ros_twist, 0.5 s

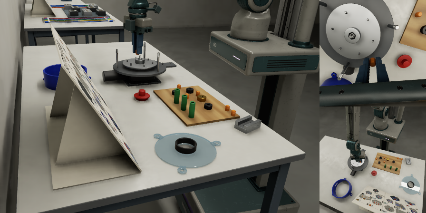R 518 10 140, -1 0 -100, -49 87 0, 13. Base. Camera 724 1112 431, -24 -87 -42, -97 25 4

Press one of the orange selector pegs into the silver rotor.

twist: {linear: {x: 0.033, y: -0.058, z: -0.060}, angular: {x: 0.00, y: 0.00, z: 0.00}}
gripper: {position: 0.000}
cmd_vel: {linear: {x: 0.000, y: 0.000}, angular: {z: 0.000}}
